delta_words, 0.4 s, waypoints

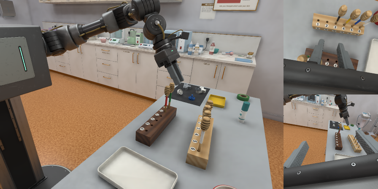R -266 66 243, 52 12 84, 80 -40 -44, 110. L 144 200 576, 48 83 -28, -49 -1 -87, 31. Camera 1265, 1 42 91, 100 -3 0

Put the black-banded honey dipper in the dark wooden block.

R right 0 L right 61 down 15 near 64 ccw 4
